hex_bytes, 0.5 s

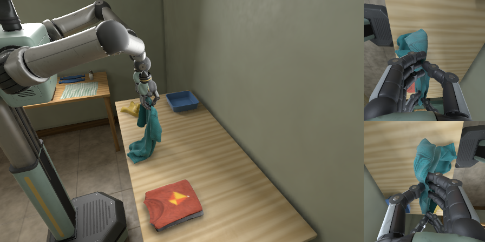R -161 562 957, 8 99 8, -94 10 -34, 1, tips 0 -6 142, 23 8 144, 0 13 147, -23 7 145. L -207 564 1083, 12 99 -2, 93 -10 34, 0, tips 0 5 143, 23 -5 144, 0 -12 148, -23 -4 144. Base. Camera 897, 0 57 82, 100 0 0

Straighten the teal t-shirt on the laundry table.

82758AB087C07FE802FFF800800800800800800800800800800800800830A7FB0C825807800FF8800800800800800800800800800800800800800800800
